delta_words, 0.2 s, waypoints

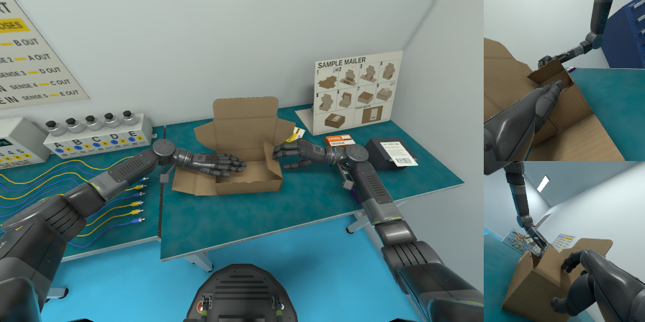R 136 478 371, -78 61 14, -61 -79 4, 59, tips 15 10 124, 23 83 125, 7 84 125, -10 40 66, -21 39 60. L -76 562 347, 47 88 -12, -89 46 -7, 28, tips 49 -106 75, 27 -144 97, 4 -154 102, -18 -145 98, -40 -121 87. Base. Head 0 47. Camera 570, 0 79 61, 100 0 0

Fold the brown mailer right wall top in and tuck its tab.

R left 16 down 1 near 1 tipaway 0 open 1t500500500i500502500m500500500r500500500l500500499 L down 6 near 2 tipnear 1 open 1t499500500i500500499m500501501r500500500l500499499 B500500500
